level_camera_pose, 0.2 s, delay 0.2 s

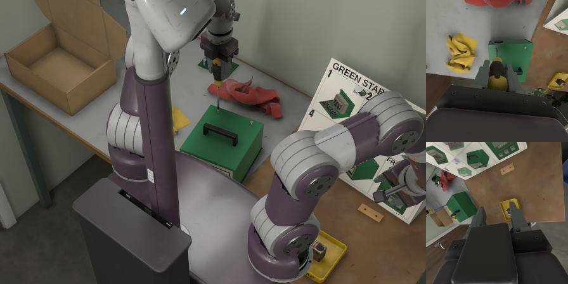R 413 1214 899, -15 87 47, 56 47 -68, 54. L 14 1216 1311, 0 100 1, 77 0 -64, 33. Base. Camera 2313, 0 76 65, 100 0 0
R603804475485587547556547432054 L504804578500600501577500436033 B500500500

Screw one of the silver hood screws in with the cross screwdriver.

R603803475 L504806578500600501575501433000
